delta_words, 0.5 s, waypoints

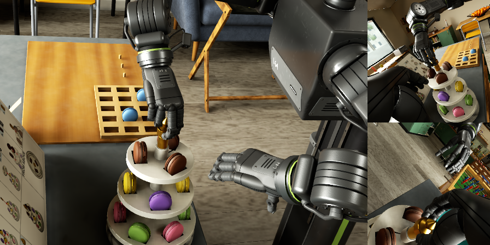R 42 530 739, -1 100 1, 43 1 -90, 22, tips 12 22 104, 20 56 105, 5 56 105, -8 34 51, -17 33 46. L 174 506 574, -4 93 36, 78 25 -57, 81, tips 13 10 103, 18 -89 104, 3 -90 105, -11 -90 102, -24 -88 86. Base. Camera 804, 8 57 82, 99 -14 0

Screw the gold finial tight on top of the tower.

R right 2 cw 65 close 15t502515496i499493498m500493497r500500497l500500497 L right 0 tipaway 0 B500500500
